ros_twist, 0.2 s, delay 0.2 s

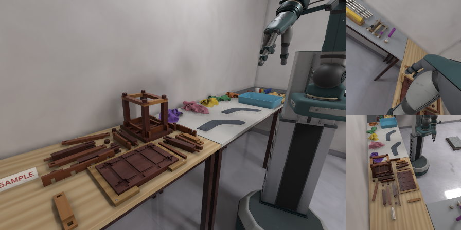R 490 -263 1253, 1 1 -100, 83 -56 0, 72, tips 15 -12 123, 16 105 124, 6 44 74. Base. Camera 1088 -303 1267, -85 -41 -33, -44 90 0

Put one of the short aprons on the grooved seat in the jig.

twist: {linear: {x: 0.000, y: 0.000, z: 0.000}, angular: {x: 0.00, y: 0.00, z: 0.00}}
gripper: {position: 0.072}
thumb: {thumb_x: 0.000, thumb_y: 0.000, thumb_z: 0.000}
index: {index_x: 0.000, index_y: 0.000, index_z: 0.000}
middle: {middle_x: 0.000, middle_y: 0.000, middle_z: 0.000}
cmd_vel: {linear: {x: -0.262, y: -0.001}, angular: {z: 0.05}}
